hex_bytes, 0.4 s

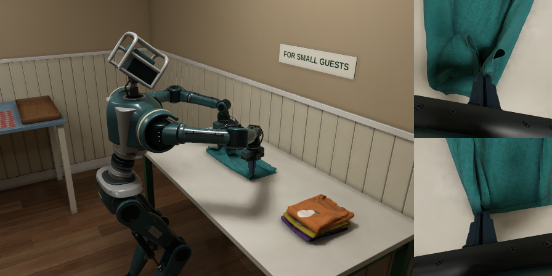R 219 827 1582, 0 100 0, 83 0 56, 3. L 88 783 1848, -1 100 0, -83 -1 -55, 2. Base. Camera 874, 0 38 92, 100 0 0

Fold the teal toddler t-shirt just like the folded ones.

8098AE85E801800814F3B7F76649BB800800800FFF800800800
